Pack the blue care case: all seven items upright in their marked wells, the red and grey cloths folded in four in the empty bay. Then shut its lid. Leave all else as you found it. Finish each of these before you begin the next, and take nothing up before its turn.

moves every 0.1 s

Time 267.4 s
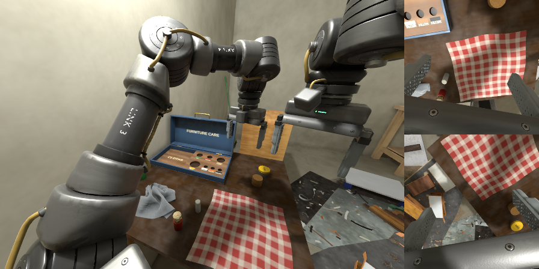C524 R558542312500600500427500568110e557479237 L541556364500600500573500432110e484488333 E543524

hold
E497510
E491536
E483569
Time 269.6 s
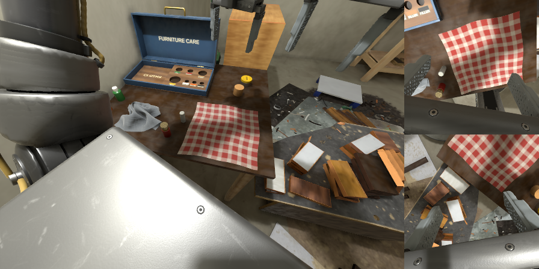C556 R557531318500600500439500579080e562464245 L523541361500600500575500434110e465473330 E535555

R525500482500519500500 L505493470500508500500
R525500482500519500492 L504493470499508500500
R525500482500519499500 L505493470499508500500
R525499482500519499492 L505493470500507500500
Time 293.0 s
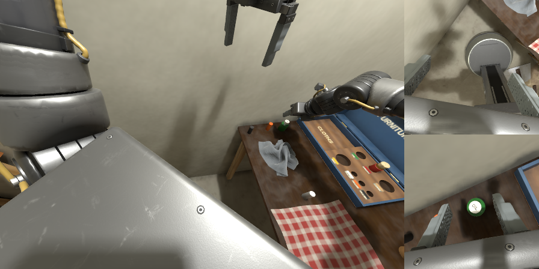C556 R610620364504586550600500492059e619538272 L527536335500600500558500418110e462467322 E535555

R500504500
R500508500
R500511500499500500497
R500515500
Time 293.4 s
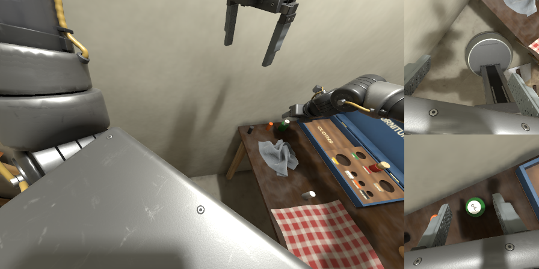C556 R610623364504587550600500492059e619540273 L527536335500600500558500418110e462467322 E535555

R500519500
R500521500
R500521499
R500520500
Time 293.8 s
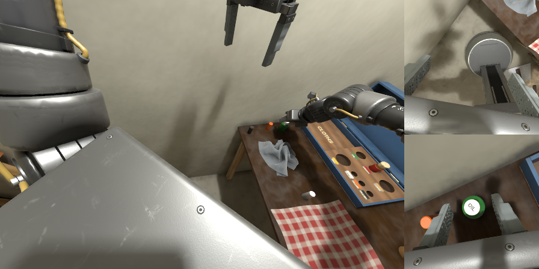C556 R611631364504587549600500492056e618545274 L527536335500600500558500418110e462467322 E535555

R500520500
R500518500
R500514499
R500509500
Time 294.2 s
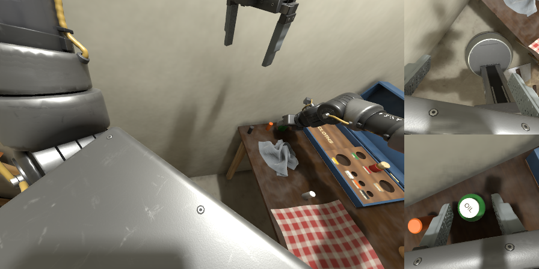C556 R610638364504587550600500492056e618551274 L527536335500600500558500418110e462467322 E535555

R501505500
R500503500
hold
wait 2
R500500499500501500496
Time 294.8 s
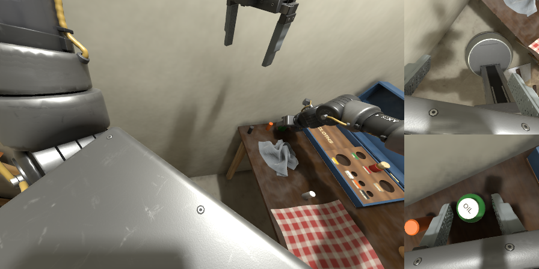C556 R610639364504587550600500492056e617552274 L527536335500600500558500418110e462467322 E535555

hold
R500500500500500500500
R500500500500500500496
hold
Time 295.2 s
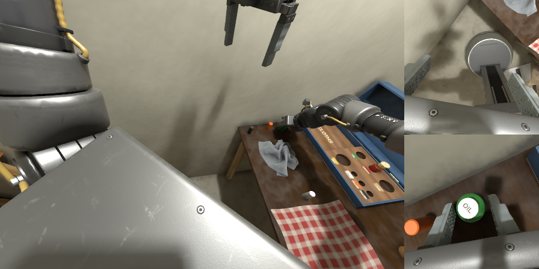C556 R611639364504587550600500491048e617552274 L527536335500600500558500418110e462467322 E535555

R500499500500500500496
hold
R500499500500500500496
hold
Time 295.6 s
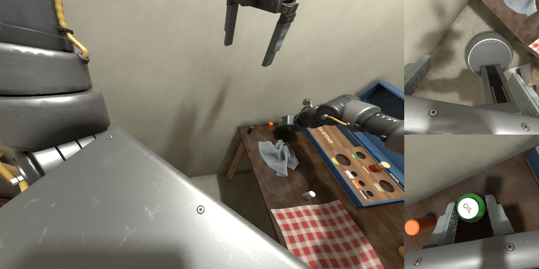C556 R611639364504587550600500491040e617552274 L527536335500600500558500418110e462467322 E535555

R500500500500500500496
hold
R500500500500500500496
hold
R500500499500500500496
R500500499500500500505
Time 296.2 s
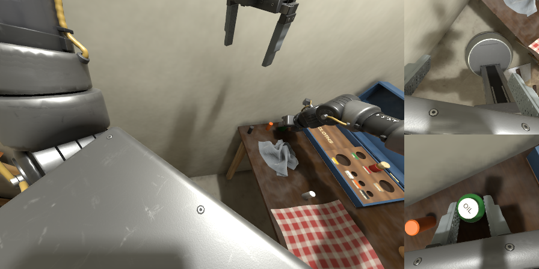C556 R611639364504587550600500491034e617552274 L527536335500600500558500418110e462467322 E535555

hold
hold
R500496500
R500491499
R500482498
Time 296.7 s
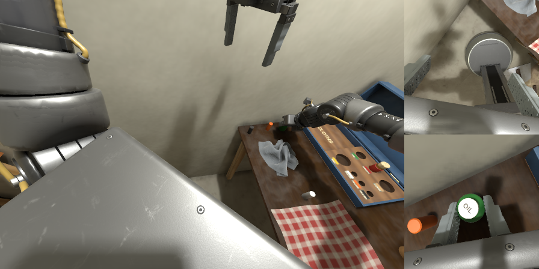C556 R610637364504587549600500491034e618551274 L527536335500600500558500418110e462467322 E535555

R501474497
R505465494
R511461489e512469488
R523470483500502500500
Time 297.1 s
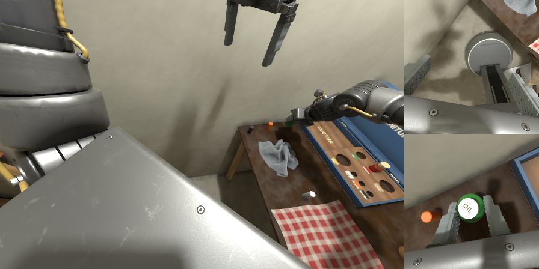C556 R614624361504587550600500491034e621542271 L527536335500600500558500418110e462467322 E535555

R534484478500504500500
R541496475500505500500
R544498476500505500500
R543499475500505500500
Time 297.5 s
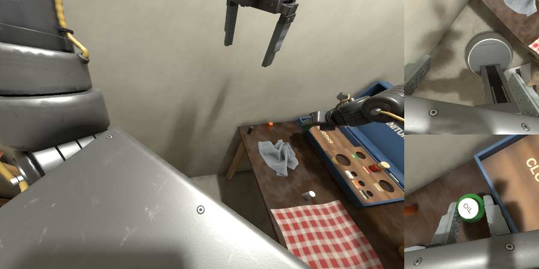C556 R629621352508587549599500484034e630538261 L527536335500600500558500418110e462467322 E535555

R543499475500505500500
R543500475500505500500
R543500475500505500500
R543500475500505500500
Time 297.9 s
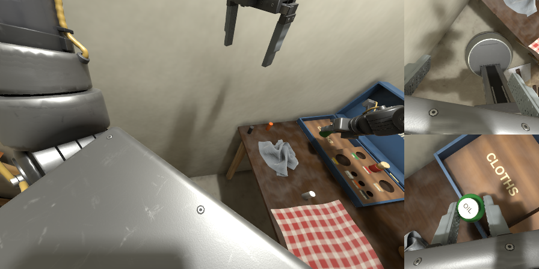C556 R646621342511587549597500478034e638538251 L527536335500600500558500418110e462467322 E535555

R543499474499505500500e513498477
R543499475499504500500e511498479
R542499475500504499500e510497480
R543499475500505499500e510501480
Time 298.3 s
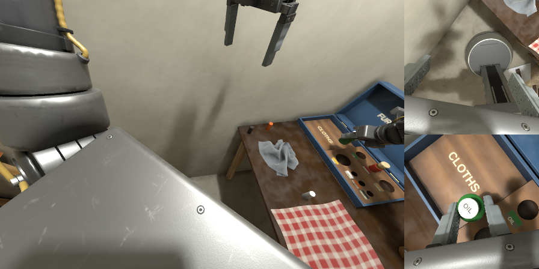C556 R663621332514587548596500472034e643538242 L527536335500600500558500418110e462467322 E535555

R543499475500505500500e509502481
R543501475500505500500e508504483
R540504476500505500500e506504486
R529510483
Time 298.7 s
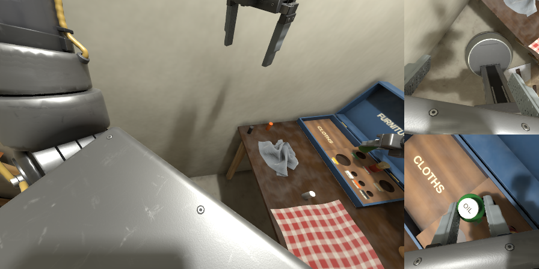C556 R679622322517587547594500466034e646539236 L527535335500600500558500418110e462466322 E535555

R517517490
R507517496500501499500
R502513499
R500506500
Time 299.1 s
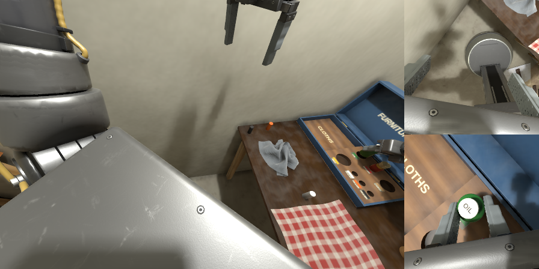C556 R683628320518587546594499465034e646543235 L527535335500600500558500418110e462466321 E535555

hold
hold
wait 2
R499501500
R499503500
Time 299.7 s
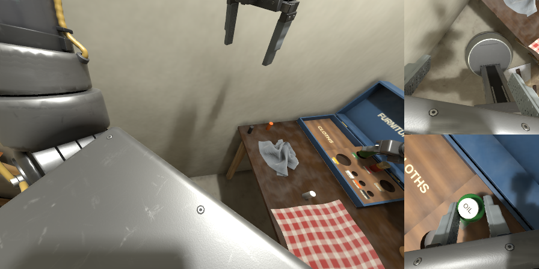C556 R682628320518587546594499465034e646543235 L527535335500600500558500418110e462466321 E535555

R499504500
R500504500
R500504500
R500504500
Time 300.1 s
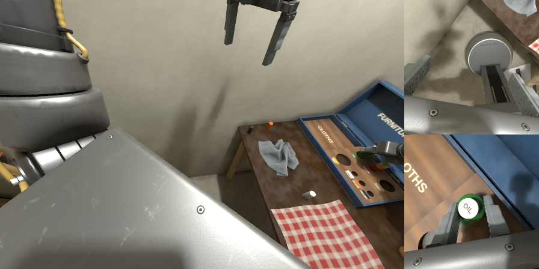C556 R682630321518587546593499465034e646544236 L527535335500600500558500418110e462466322 E535555

R499504500
R499505499
R500505499
R500505499
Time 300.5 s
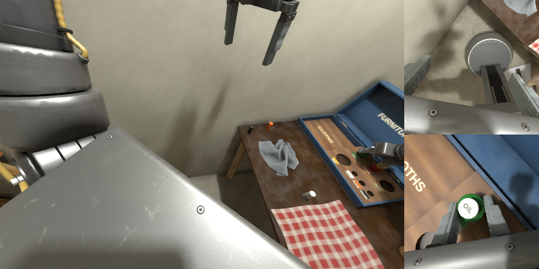C556 R682632320518587546593499464034e646545236 L527535335500600500558500418110e462466322 E535555

R500505500
R500504500
R500503500
R500502500
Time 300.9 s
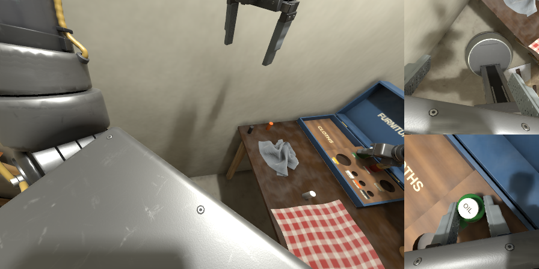C556 R682633320518587546593499465034e646547236 L527535335500600500558500418110e462466322 E535555

hold
hold
hold
R500502500500500501514
hold
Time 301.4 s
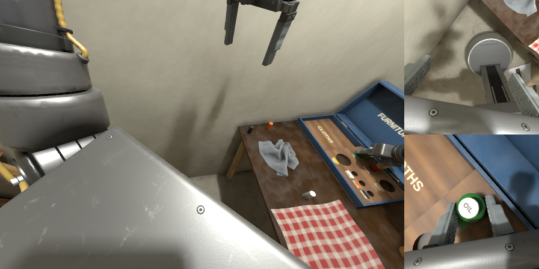C556 R682634320518587547593500465046e646547236 L527535335500600500558500418110e462466322 E535555

hold
hold
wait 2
R500496500
R500491500
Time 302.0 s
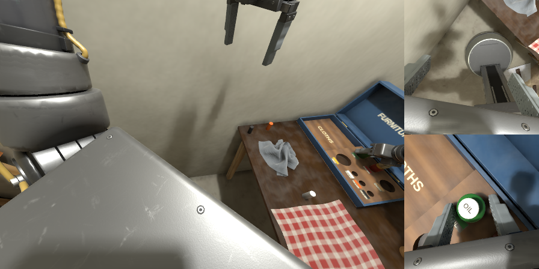C556 R682633320517587547594500465048e646547236 L527535335500600500558500418110e462466322 E535555

R500482500
R499473500
R499463498
R498459494500500500503
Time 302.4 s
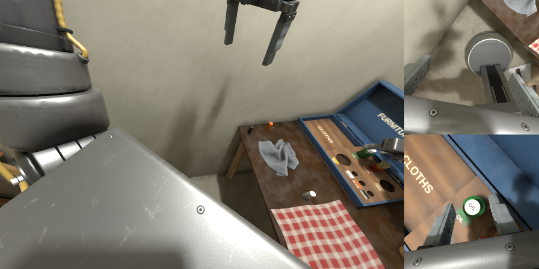C556 R682622320518587547593500464048e646541234 L527535335500600500558500418110e462466321 E535555

R497468479500504500500
R496484463500508500505
R495498453500510500500
R494503451500511500500
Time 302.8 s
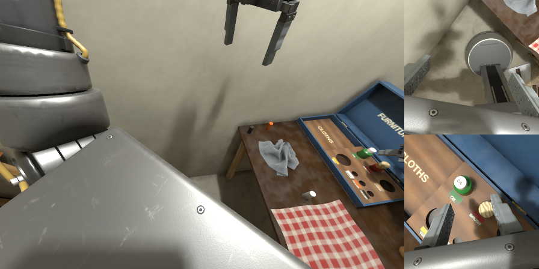C556 R681616306523586545589500455053e650535220 L527535335500600500558500418110e462466322 E535555

R494505451500511500500e507498458
R493505451499510500505e505499458
R493505451500510500500e503501458
R493506450500510501500
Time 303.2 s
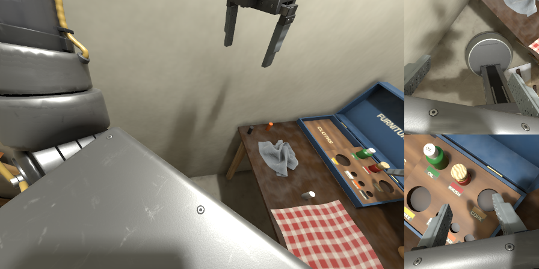C556 R678619286529586541582500442058e652535203 L527536335500600500558500418110e462467322 E535555

R494506450500511501500
R494505450500511500505
R494505450500511500500
R494505451500510500500
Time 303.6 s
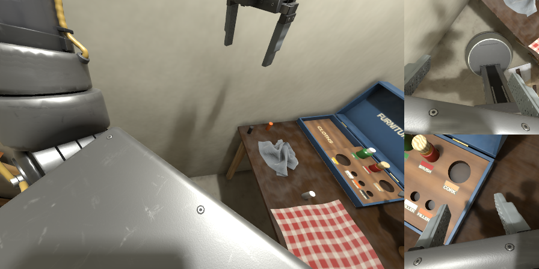C556 R676620267535586537572500431063e651538185 L527536335500600500558500418110e462467322 E535555

R494505451499510500500
R493506451499510500505
R493505451500511500500
R494505453500511500500
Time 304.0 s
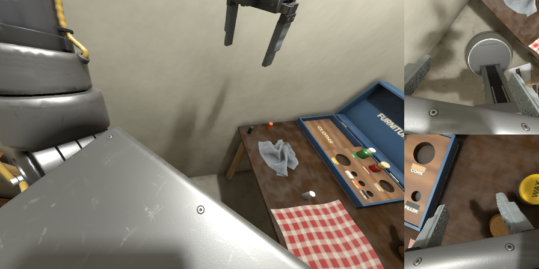C556 R673623247540586531562500421068e647543169 L527536335500600500558500418110e462467322 E535555

R495504458500509500500
R495504466500507500500
R497503477500505500500
R498502486499503500500
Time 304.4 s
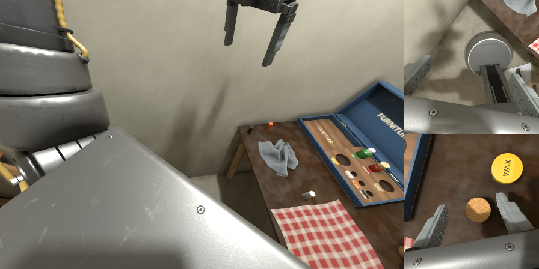C556 R671624235543586528554500416068e643548157 L527536335500600500558500418110e462467322 E535555

hold
R500500498
hold
hold
R500501500
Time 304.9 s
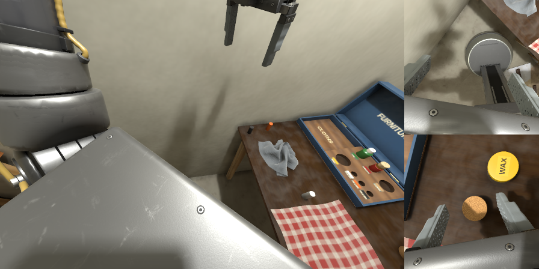C556 R671624234543586527554499416068e642548156 L527536335500600500558500418110e462467322 E535555

R499504500
R499508500
R499511500
R499516500500500501500
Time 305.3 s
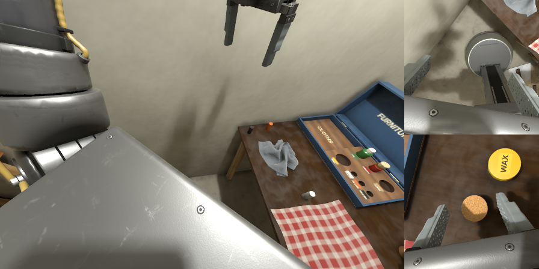C556 R671627234543586527554499416068e642548156 L527536335500600500558500418110e462467322 E535555

R499520499
R500521500
R499521500501501500497
R499518500501501500497
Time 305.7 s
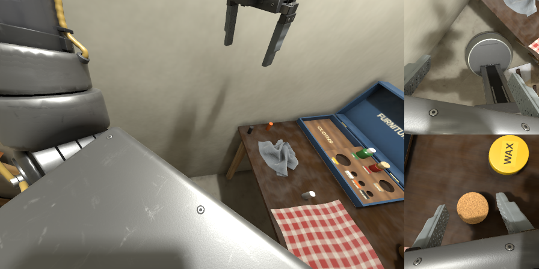C556 R671636234542587527553500415068e643549158 L527536335500600500558500418110e462467322 E535555

R499514499
R499509500
R499506500
hold
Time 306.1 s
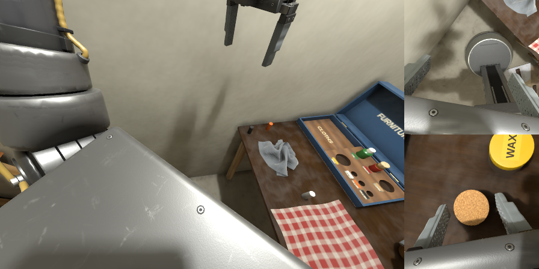C556 R671639234542587527553500415065e643550159 L527536335500600500558500418110e462467322 E535555

R500501500
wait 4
R499500500500500500496
hold
hold
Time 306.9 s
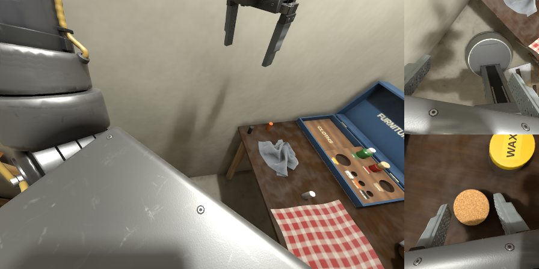C556 R671640234542587527553500415061e643550159 L527536335500600500558500418110e462467322 E535555

R500500500500500500496
hold
R500500500500500500496
hold
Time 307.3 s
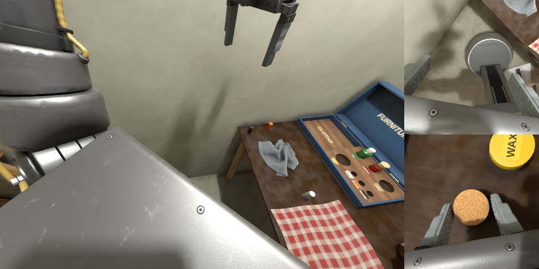C556 R671640234542587527553500415053e643550159 L527536335500600500558500418110e462467322 E535555

R500499500500500500496
hold
R500500500500500500496
hold
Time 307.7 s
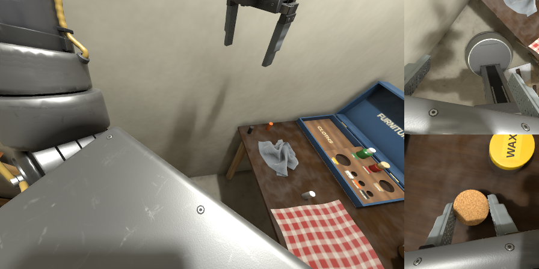C556 R671639234542587527553500415046e643550159 L527536335500600500558500418110e462467322 E535555

R500500500500500500496
hold
R500500500500500500496
hold
R500500500500500500505
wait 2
R500496500
R500491500
R500482500
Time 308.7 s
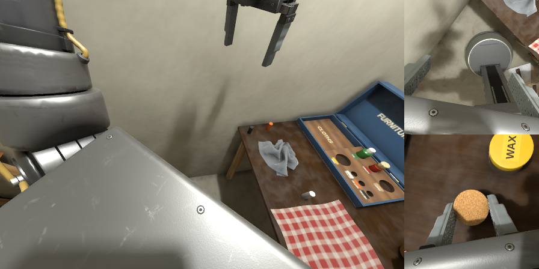C556 R671638234542587527553500415045e643550158 L527536335500600500558500418110e462467322 E535555

R500474501
R501465505
R503461513499499500500
R508471527499497500500
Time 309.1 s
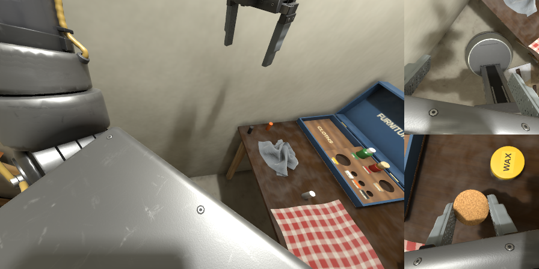C556 R671626236542587527554501416045e643548158 L527536335500600500558500418110e462467322 E535555

R512486540499496500500
R513496548500495500500
R513499549500495500500
R513500548500495500500
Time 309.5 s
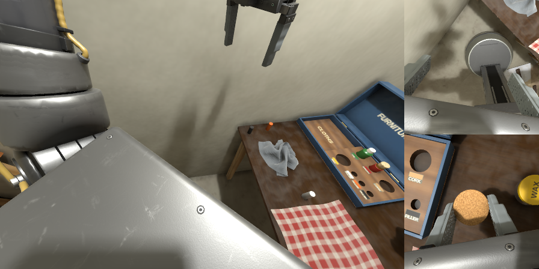C556 R676622253540587529559500419045e649543174 L527536335500600500558500418110e462467322 E535555

R513499547500495500500
R513499548501495499500e508493546
R513500549501495499500
R513501548500495500500
